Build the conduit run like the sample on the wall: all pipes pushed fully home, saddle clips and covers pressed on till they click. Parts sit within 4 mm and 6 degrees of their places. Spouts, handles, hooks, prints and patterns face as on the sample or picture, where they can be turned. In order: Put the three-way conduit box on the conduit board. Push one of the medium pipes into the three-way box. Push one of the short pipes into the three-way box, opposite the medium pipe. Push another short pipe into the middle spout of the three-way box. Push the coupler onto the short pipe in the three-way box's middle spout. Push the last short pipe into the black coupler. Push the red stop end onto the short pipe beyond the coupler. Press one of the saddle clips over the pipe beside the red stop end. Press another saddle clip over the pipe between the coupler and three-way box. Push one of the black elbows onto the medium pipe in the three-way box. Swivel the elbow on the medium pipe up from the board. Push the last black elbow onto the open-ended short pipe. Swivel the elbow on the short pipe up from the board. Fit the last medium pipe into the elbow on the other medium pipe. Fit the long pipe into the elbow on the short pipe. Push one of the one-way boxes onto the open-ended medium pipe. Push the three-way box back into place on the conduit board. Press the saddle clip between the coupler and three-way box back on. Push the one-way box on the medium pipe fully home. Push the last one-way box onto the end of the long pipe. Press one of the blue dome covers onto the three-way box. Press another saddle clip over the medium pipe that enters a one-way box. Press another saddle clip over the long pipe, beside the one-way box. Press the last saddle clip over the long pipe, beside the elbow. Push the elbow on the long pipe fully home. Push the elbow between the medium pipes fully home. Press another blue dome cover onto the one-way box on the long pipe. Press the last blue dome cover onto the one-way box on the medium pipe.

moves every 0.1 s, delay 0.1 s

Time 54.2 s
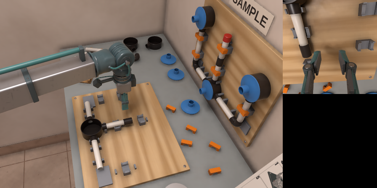C546 R489683418500600500477500597038e468625405

R475500582500508500500
R475500582500508500500
R475500582501508500500
R475500582501508500500
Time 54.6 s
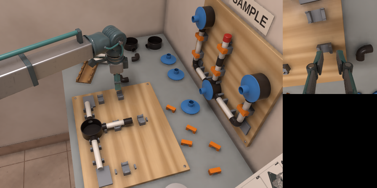C546 R481682444500600499486501599028e461625429

R476500582501509500500
R476500582500509500500
R476500583500508500500
R475500583500508500500
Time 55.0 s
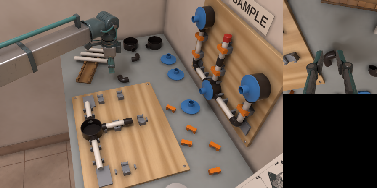C546 R472682470500600500495500600028e455625452

R475501582501508500500
R475502581501508500500
R476506578501508500500
R479510571501507500500
